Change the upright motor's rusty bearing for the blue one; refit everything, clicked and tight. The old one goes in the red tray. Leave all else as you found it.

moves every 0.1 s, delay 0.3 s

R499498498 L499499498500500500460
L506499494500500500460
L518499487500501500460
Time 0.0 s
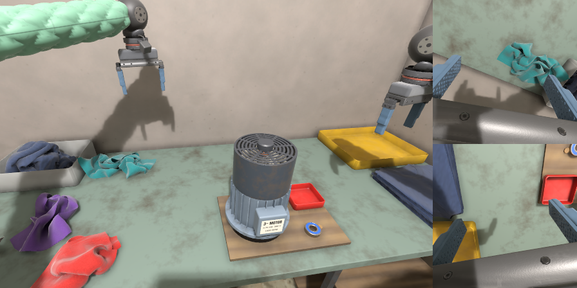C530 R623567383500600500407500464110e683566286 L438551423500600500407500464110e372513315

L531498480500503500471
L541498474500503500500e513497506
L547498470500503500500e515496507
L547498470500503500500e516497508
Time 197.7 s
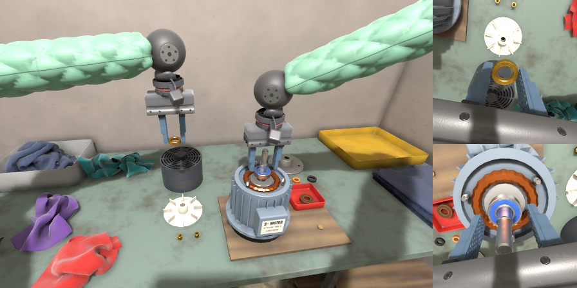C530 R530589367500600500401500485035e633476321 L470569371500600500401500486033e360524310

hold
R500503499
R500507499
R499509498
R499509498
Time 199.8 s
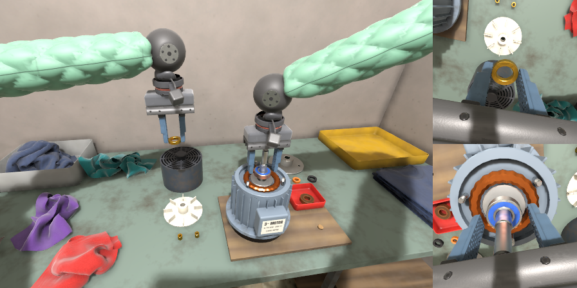C530 R530591367500600500401500485059e633476322 L470569371500600500401500486033e361524310

R499462499
R499457498
R500460499
R502466503 L501499499
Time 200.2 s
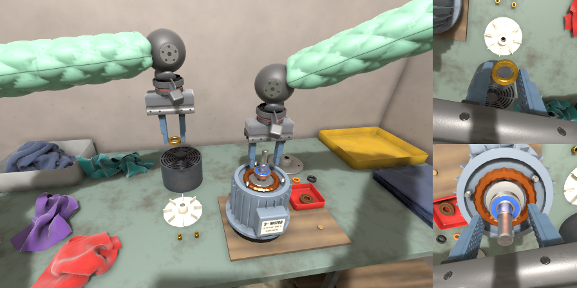C530 R530581367500600500401500485059e635475317 L470569371500600500401500486033e360524310

R508476514 L511498498
R515483526500500500517 L522498498
R522492537 L536497497
R526498543 L545496496
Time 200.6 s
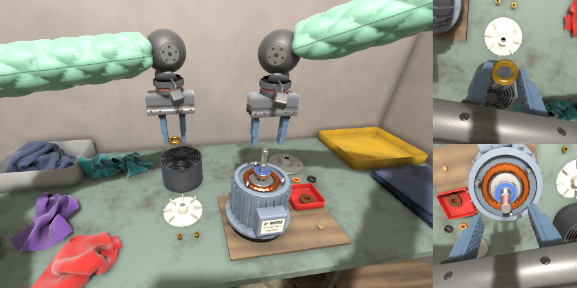C530 R532567370500600500401500485059e638473312 L472569371500600500401500486033e362524312

R527501544 L548495495e537495521
R526501543 L547494494e539494520
R525502543 L547493493e540495519
R525503543 L547494494e542498519
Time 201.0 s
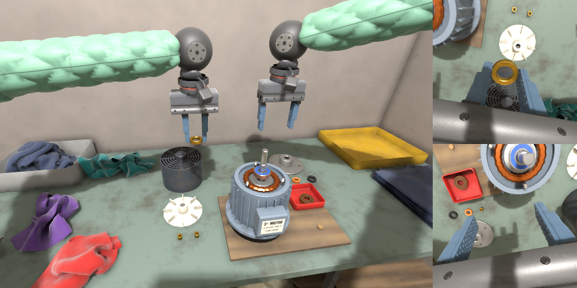C530 R542566388500600499401499485076e641479314 L490568370499600500401499486033e375521319

R526505544 L548495495e545499519
R527507544 L548496496e545499517
R526511543 L546497495e543500515
R525514542 L542500495e540502513
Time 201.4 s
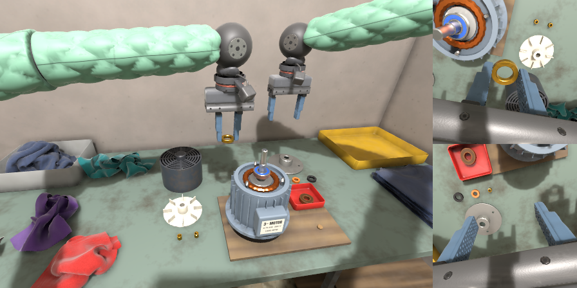C530 R553568407500600499401500485076e641484320 L510566368499600500401499486033e392518326

R523517540 L530504496
R522522539 L518508496
R520527535 L506505498
R518533532 L500501498
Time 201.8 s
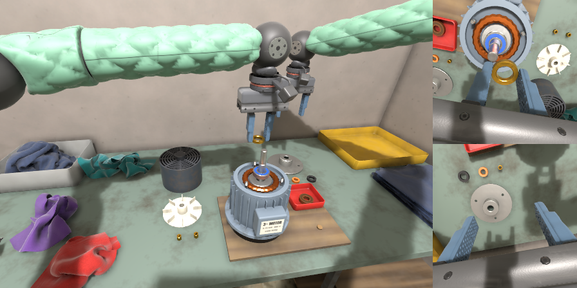C530 R564574426500600499401499485076e639489327 L527567367499600500401499486033e407517330

R516539527
R514544521
R510547514
R507550510
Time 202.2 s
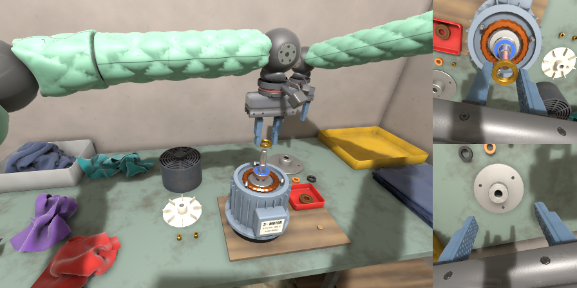C530 R572589440500600499401500485076e636496335 L529569367500600500401500486033e408518331

R503550505
R500548501
R499537498
R499526498
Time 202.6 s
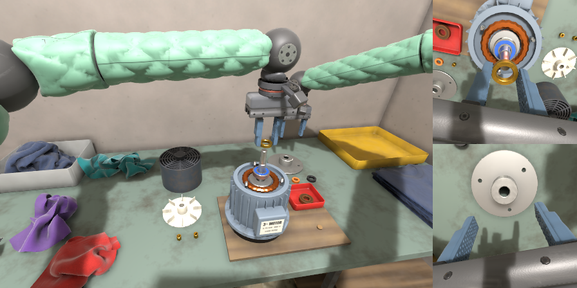C530 R576611445500600499401500485076e633505343 L529569366500600500401500486033e408518331

R500511498
R500503498
hold
hold
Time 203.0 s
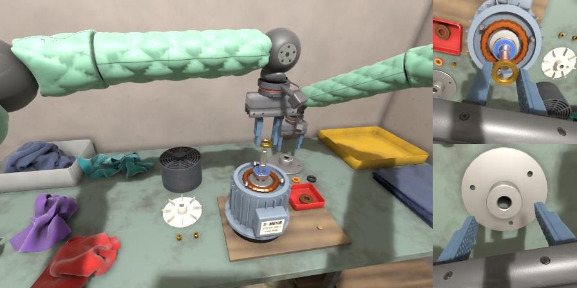C530 R576624445500600500401500485076e632509346 L529569366500600500401500486033e408517331

hold
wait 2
R500497498 L500498499
hold
hold
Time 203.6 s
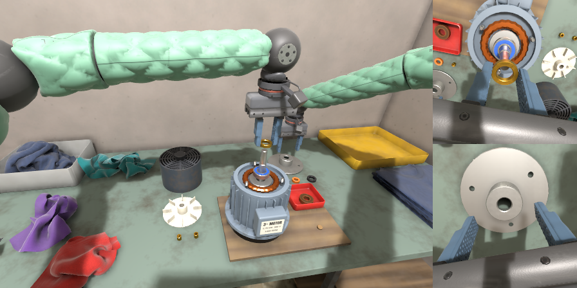C530 R576624445500600500401500485076e632509346 L529569366500600500401500486033e408518331

hold
R499507498 L499506499
R499516498 L499512499
R500523499e487512516 L499513499
R500525499e487513516 L499512499
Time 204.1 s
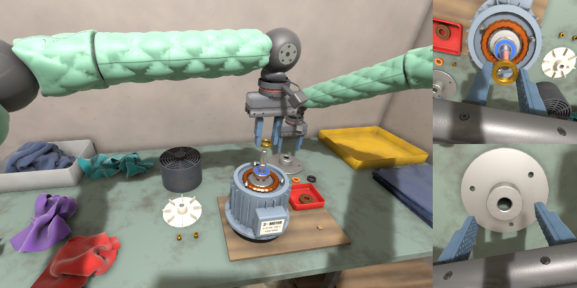C530 R576624445500600500401500485076e632510347 L530569367500600500401500486033e408518331

R500521498 L499515498
R500513498 L499518498
R499504498 L500518498
R499500498 L500516498
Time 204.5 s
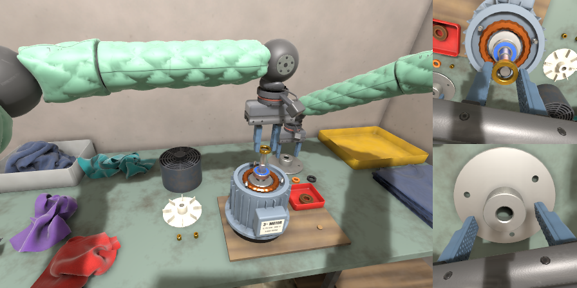C530 R576634445500600500401500485076e630513350 L529575367500600500401500486033e408522332

L499512498
L499511498e503509503
L499510499e504508503
L500509499e504509503
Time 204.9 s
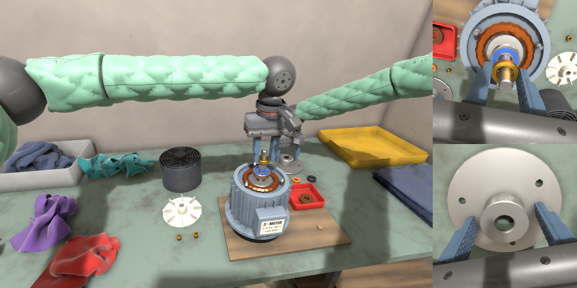C530 R576637445500600500401500485076e630513351 L530583367500600500401500486033e408526333

L500509499
L499509498
L499505498
hold
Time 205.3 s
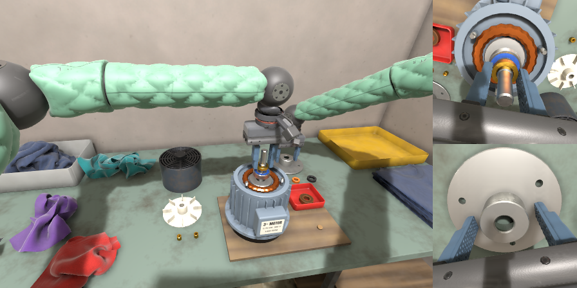C530 R576637445500600500401500485076e630513351 L530588367500600500401500486033e408527333

R500498499500500500460
R500498499500500500460
R500498498500501500460
R499498498500501500460
R499498498500500500490
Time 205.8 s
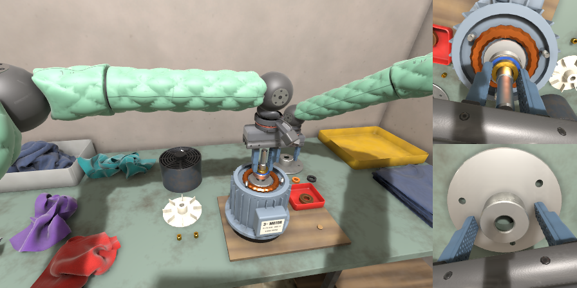C530 R576637445500600500401500485076e630514351 L529590367500600500401500486033e408528334

R499498499500500500490
R500498499500500500490
hold
hold
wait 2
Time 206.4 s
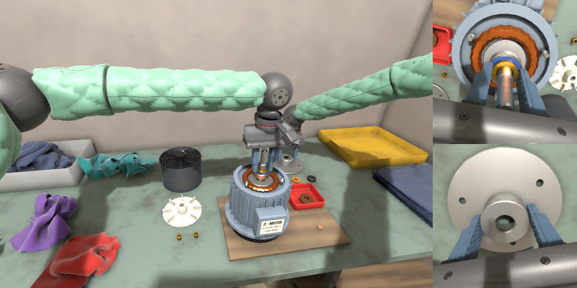C530 R576637445500600500401500486058e630514351 L529590367500600500401500486033e408528334

L500501499500500500517
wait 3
R499492498 L499491498
R499481498 L499478498
R499465498 L499466498
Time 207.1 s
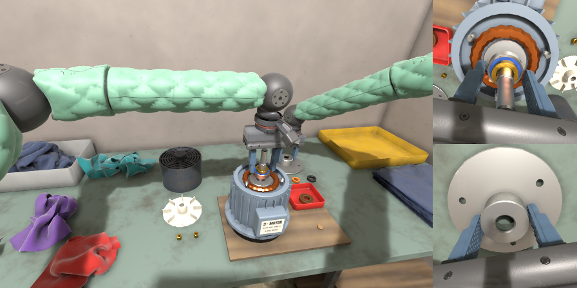C530 R576637445500600500401500486058e630513351 L530590367499600500401499486050e408528334

R499450498 L499457497e505484497
R499442498 L499456497e505482496
R499441499 L497462497
R499442499 L488471496
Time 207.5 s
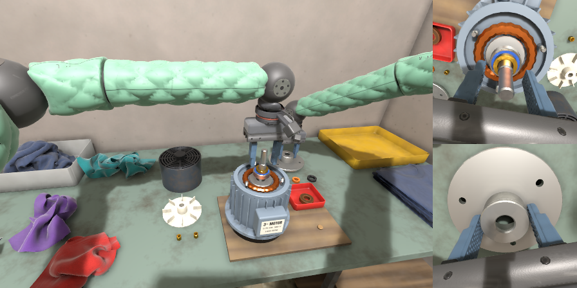C530 R576631445500600499401500486058e631511348 L529583366499600500401499486050e408525332

R498443498 L473481493
R496443494 L460490488500500499473
R493443489e496482492 L451497484e458505488
R490446483 L448501483e456505485
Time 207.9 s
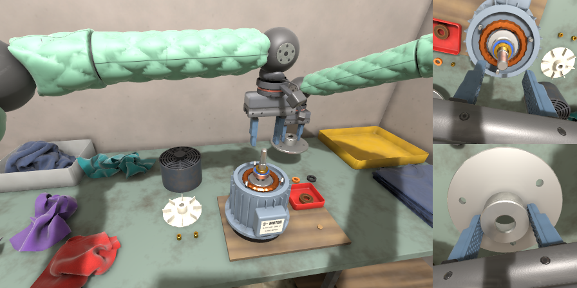C530 R576607445500600500401500486058e634503342 L527567366499600500401499486050e406517330

R487448477 L447502483
R484454471 L449505484
R481460466 L449509485
R477467462 L452517485
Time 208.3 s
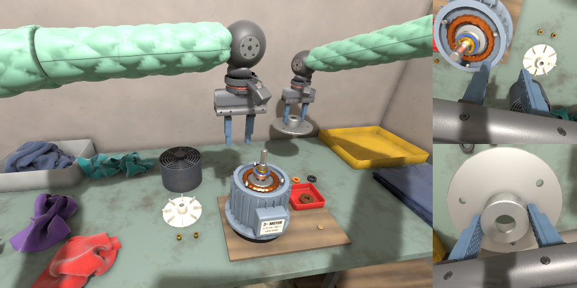C530 R573585441500600500401500486058e636495334 L508566361501600500401501486026e387517323

R474473457 L455526486e463520482
R473479454 L462534488
R473485453 L470540490
R472489452 L477547492
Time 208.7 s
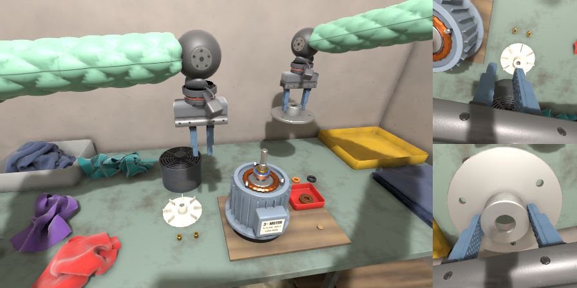C530 R564568426500600500401500486058e640487324 L485572354501600500401501486023e363524312

R472493453 L484549495
R472495452 L489551496e492530500
R471496451 L492553497e496530502
R471495451 L496552498e499530504
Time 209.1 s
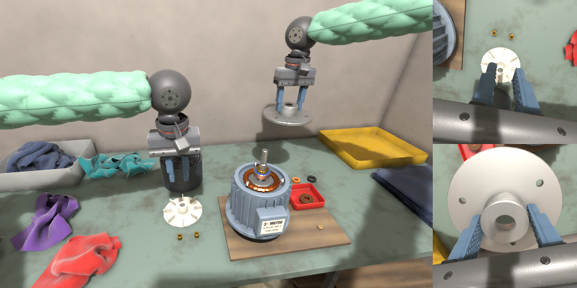C530 R554562407500600500401500486058e642482317 L473591351500600500401500486023e354536308

R470495450 L498553498
R472496452 L499545498
R472497452 L500535499
R476502459500500500500 L500521499
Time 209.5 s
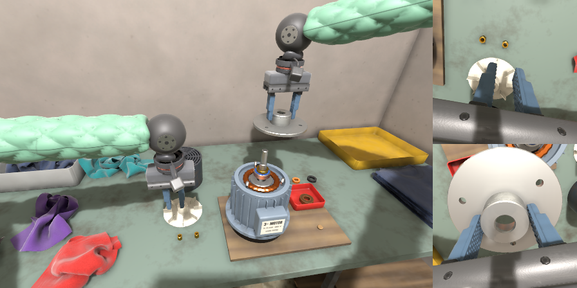C530 R543562389500600500401500486058e642479313 L471611350500600500401500486023e352545308

R484507472 L500508499
R491507485
hold
R499499498
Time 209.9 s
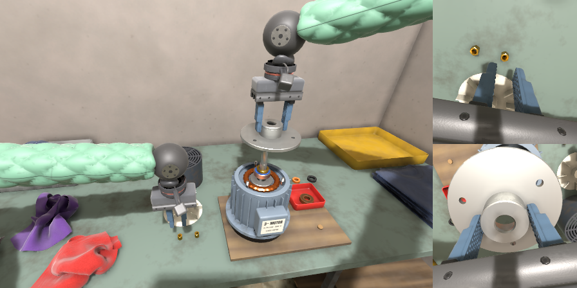C530 R532562369500600500401500486058e639472310 L471627350500600500401500486023e353554310

hold
hold
hold
hold
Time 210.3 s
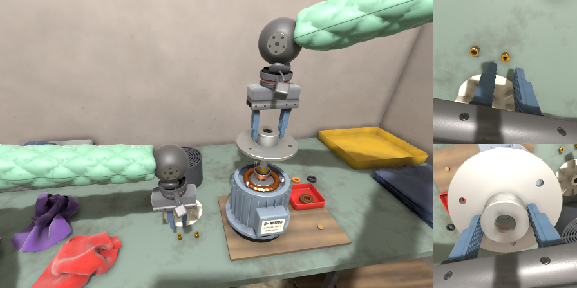C530 R530564367500600500401500486058e638472311 L471627351500600500401500486023e353554310

R499498498
R499498498
hold
hold
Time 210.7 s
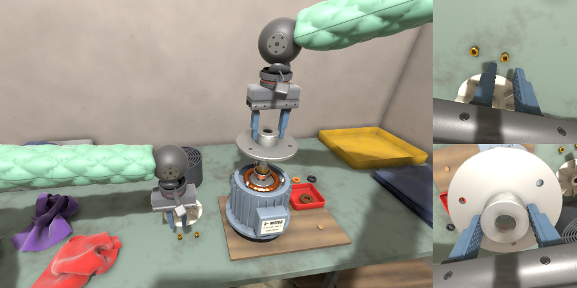C530 R530564367500600500401500486058e638472311 L471627351500600500401500486023e353554310

R499504498 L499511499
R499510499500499500500 L499524499
R500513499e495503511 L499529499e504517503
R500512499 L500526499
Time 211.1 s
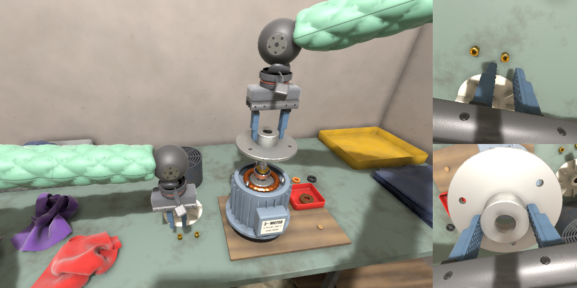C530 R530566367500600500401500486058e637472311 L471629351500600500401500486023e353555310

R500514498 L500517498
R499517498 L500509497
R499517498
R499515498 L499499499
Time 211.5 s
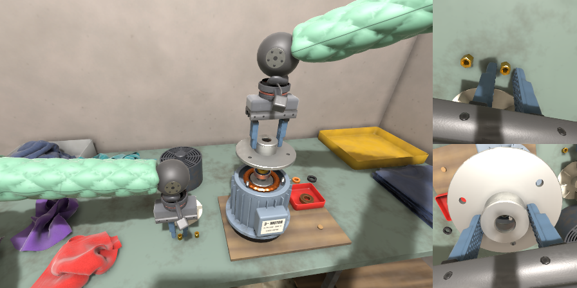C530 R530573367500600500401500485058e637473314 L471640350500600500401500486023e354561310

R500511498
R500509498
R500508499
R499509499
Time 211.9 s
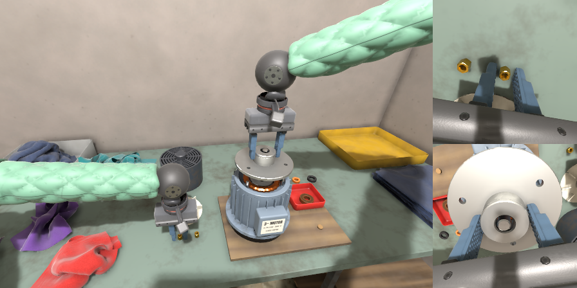C530 R530580367500600500401500485058e635474317 L471641350500600500401500486023e354562310

R499509499
R499509498
R500509498
R499509498
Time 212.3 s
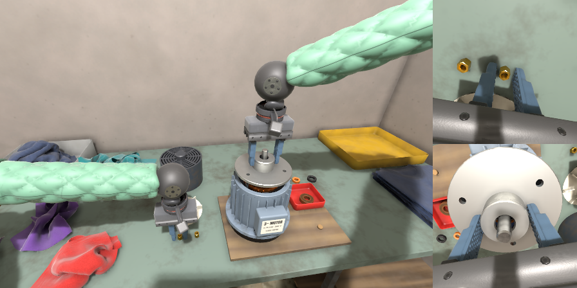C530 R530585367500600500401500485058e634475319 L471641350500600500401500486023e353562310

R499509498
R500508498
R500503498
R499499498
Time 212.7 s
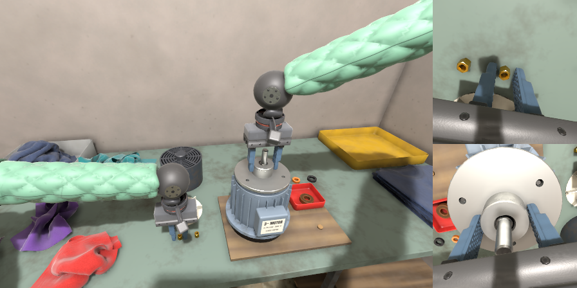C530 R530590367500600500401500485058e633476322 L471641350500600500401500486023e353562310

L500499499500500500477
L500499499
hold
hold
hold
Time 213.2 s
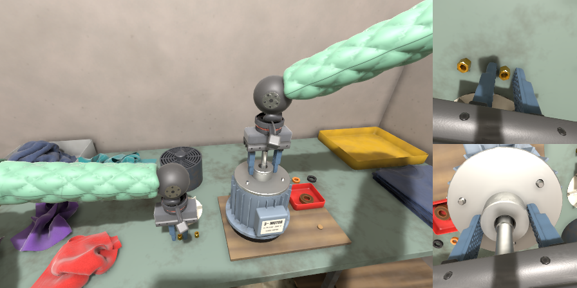C530 R530592367500600500401500485058e633477323 L471641351500600500401500486023e354562311

hold
hold
hold
R499500498500500500518
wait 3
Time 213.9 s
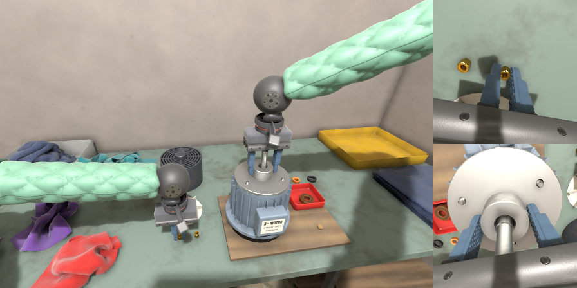C530 R530592367500600500401500485058e633477323 L471641351500600500401500486012e354562311

R500491499 L500493499
R500479499 L500482498
R500466498 L500467498
R500458497 L499455498e500475499
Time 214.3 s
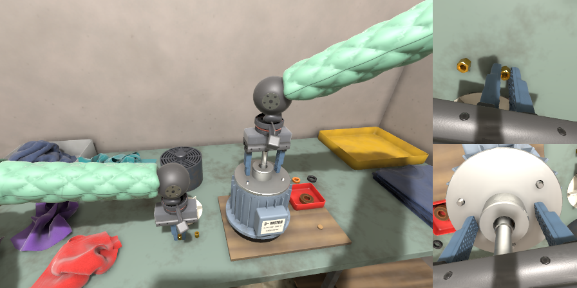C530 R530591367500600500401500485076e633476322 L471640350500600500401500486012e354561310

R500457498 L500447499
R500459500 L501444500500498500500
R504467506 L504446500500495500500
R511477516 L508446501500492500500
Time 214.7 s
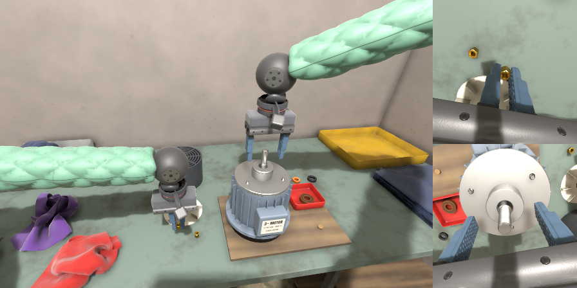C530 R530575367500600500401500485076e637474315 L471622350500600500401500486012e353551310

R520487526500500500460 L514447502500488500500e513470506
R528495536500501500460 L521447503500482500500e521467510
R532501540500501499460 L528453503500475500500e526469513
R532503542501500499460 L534458503500468500500
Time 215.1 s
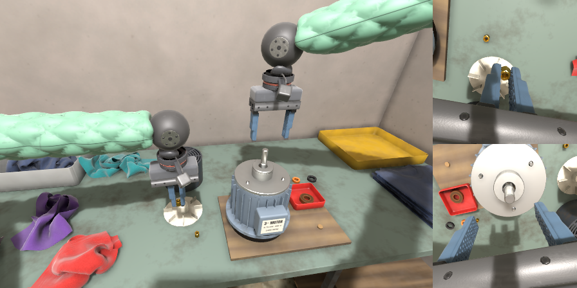C530 R535565374500600500401500485076e641475312 L475600352500600500403500474012e356538310

R531504542501500500475 L540465504500462500500
R531507542501500500500 L546473506500457500500
R530515538 L549482507500454500500e549475520
R526525534 L552488507501452500500e552475518
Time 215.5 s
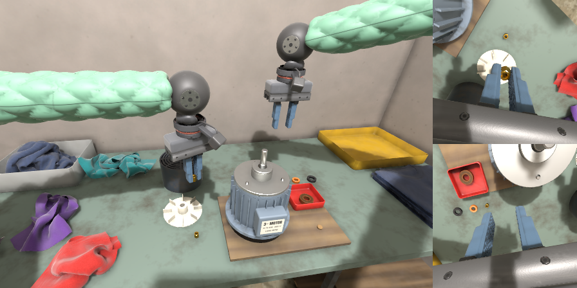C530 R548567392500600500401500486023e645483314 L489583353500600500424500434012e368524316

R520528526 L545495505501458500500e545483515
R513527516 L531501503501470499500e531493511
R507524510 L520504501501479499500
R504523507 L517507501500482499500e525481502
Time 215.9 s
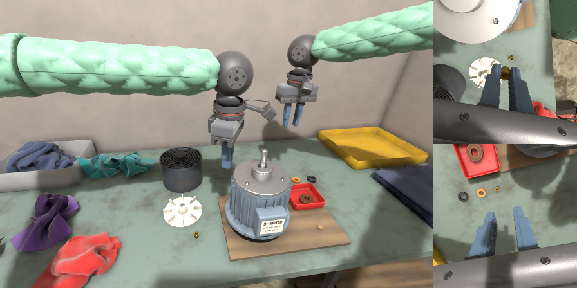C530 R559577407500600499401499486023e646489319 L509578357499600500480499402012e388513323

R505529507 L513511501500487500500e529463494
R507541507 L509515500501492500500e528460491
R507550505 L504514499501496500500e519476494
R503553503 Le510492499
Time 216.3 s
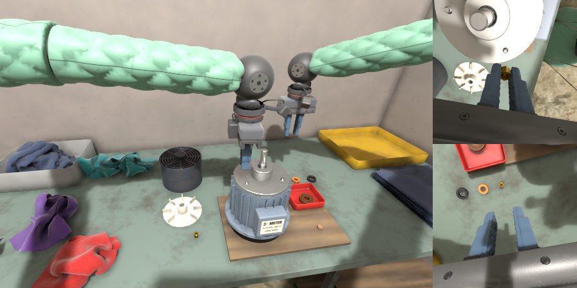C530 R563589411500600500401500486023e646493323 L517581358500600500507500400012e399503322

R500554501
R499551500 L498498499
R499543499
R500531498
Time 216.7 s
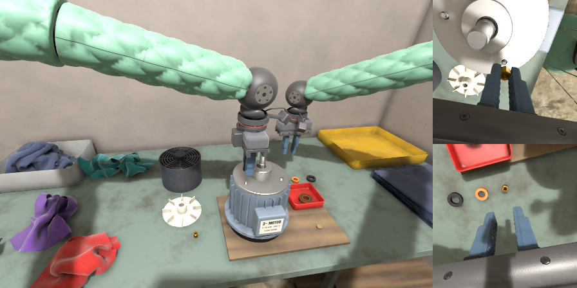C530 R564612414500600500401500486023e643500331 L518585358499600500511500401012e402495320

R500517498
R500505498
hold
hold
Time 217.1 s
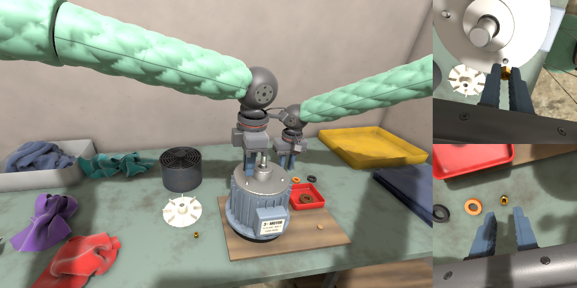C530 R564627413500600500401500486023e641505336 L518585358500600500511500401012e403495319

hold
hold
hold
R501498499
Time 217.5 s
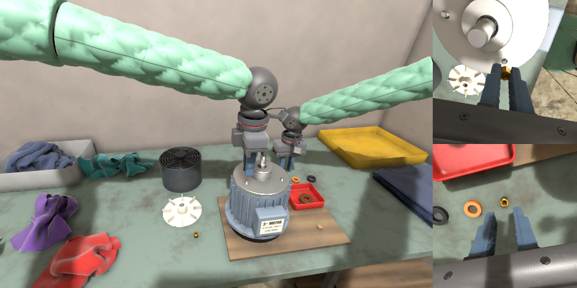C530 R564627413500600500401500486023e641505337 L518585358500600500511500401012e403495320

hold
R500498499
hold
hold
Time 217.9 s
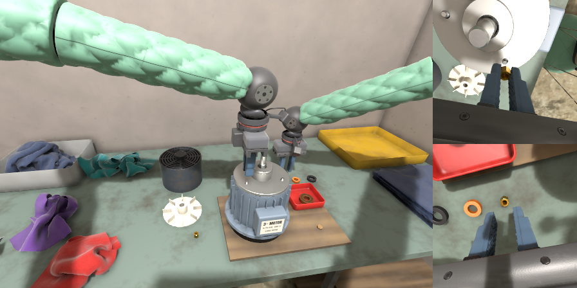C530 R565627414500600500401500486023e641505336 L518585358500600500511500401012e403495320

R499511499500501500500 L499506499
R499524499500502500500 L499512499e505507506
R500529499 L499513499e506505505
R500525499 L499509499e506504504
R500516498 L500506498e505506504
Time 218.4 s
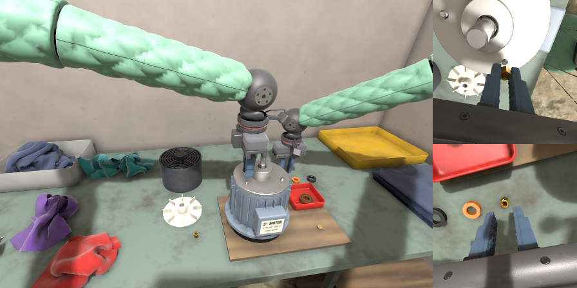C530 R564632414500600500401500487023e640507339 L518588358500600500511500401012e403496320

R500507498 L499504498e505505504
L499502499e504506505
R499499498 Le503507505
hold
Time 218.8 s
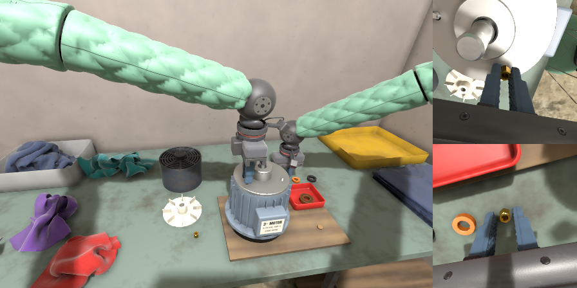C530 R564640414500600500401500487023e638509342 L518591358500600500511500401012e404495320

R500498499500500500477
hold
hold
hold
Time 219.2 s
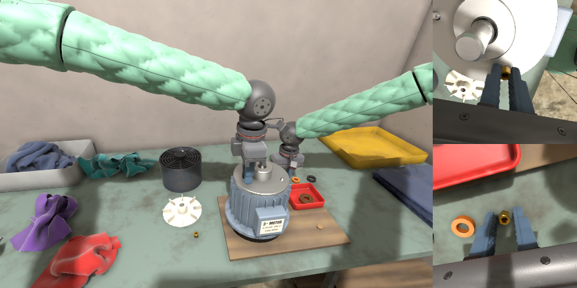C530 R564641414500600500401500487023e638509342 L518592358500600500511500401012e405495320

hold
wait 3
L499500499500523500500
L499500499500546500500e493528513
L499500499500554500500
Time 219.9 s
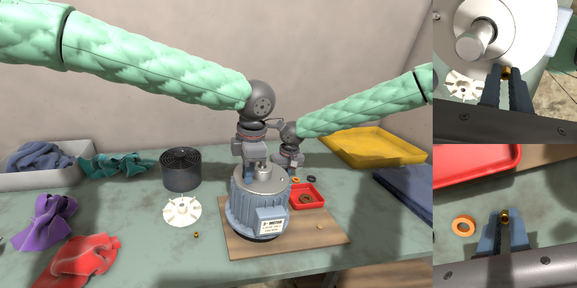C530 R565641414500600500401500487012e638509342 L518592358500600500511500401012e404495320

L499500499500555500500e494530512
L499500499500556500500
L499500499500557500500e496530511
L499500499500555500500
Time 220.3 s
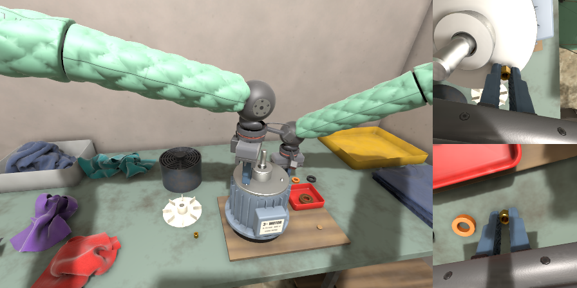C530 R564641414500600500401500487012e638509342 L518592358500600500451500413012e400505324

L499500499500556500500e499528510
L499500499500557500500
L499500499500557500500e500525508
L499500499500557500500
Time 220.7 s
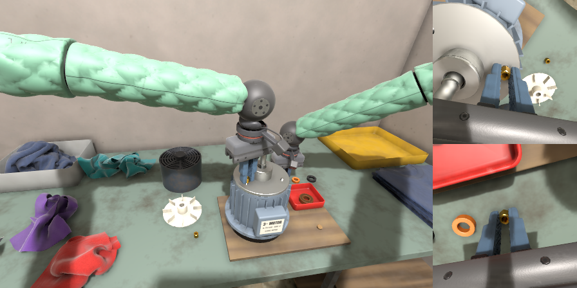C530 R564641414500600500401500487012e638509342 L518592358500600500403500476012e397515327

L499500499500557500500e500523507
L499500499500556500500
L499500499500556500500
L499500499500557500500e502521506
